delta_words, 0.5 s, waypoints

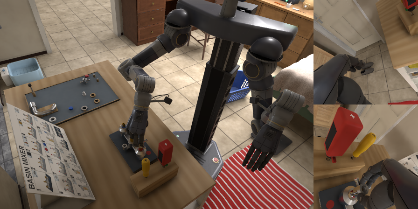R -37 715 519, -1 100 -6, -21 -6 -98, 17, tips 15 30 124, 24 62 125, 6 62 124, -10 43 56, -22 41 51. L 393 677 442, 0 100 0, 62 0 78, 96, tips 15 12 123, 21 -106 124, 4 -106 125, -13 -107 122, -28 -104 102. Base. Camera 1693, 3 70 72, 100 -4 0

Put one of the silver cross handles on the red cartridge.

R down 7 near 1 tipaway 0 close 15t502518494i498490497m500494497r500500500l501499501 L right 0 tipaway 0 B500500500
